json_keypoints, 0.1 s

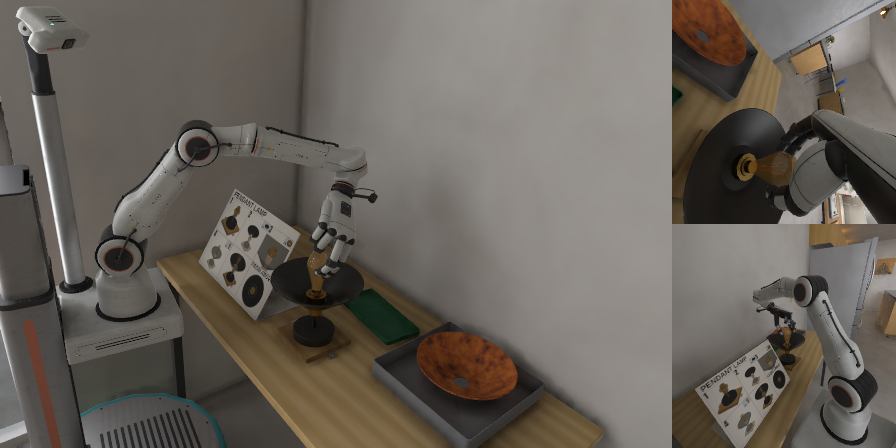R 521 -260 256, -46 17 -87, -26 -97 -5, 60, tips 22 25 177, 35 105 178, 9 107 178, -14 61 79, -31 59 72. Camera -58 -1252 905, 48 77 -42, 86 -50 8
{"arm": {"points": [575.3, -280.0, 361.3, 530.7, -221.7, 258.4, 510.4, -298.5, 254.4], "thumb": [22.4, 25.2, 176.7], "index": [34.6, 105.1, 177.8], "middle": [9.1, 106.9, 177.9], "ring": [-14.1, 60.8, 79.1], "little": [-30.9, 59.2, 72.0]}}

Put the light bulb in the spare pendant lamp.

{"arm": {"points": [559.4, -278.6, 370.1, 528.5, -215.0, 262.9, 511.6, -304.5, 253.7], "thumb": [21.4, 19.2, 176.7], "index": [33.6, 112.1, 177.8], "middle": [9.1, 112.7, 177.9], "ring": [-14.1, 58.8, 84.1], "little": [-30.9, 57.2, 77.0]}}
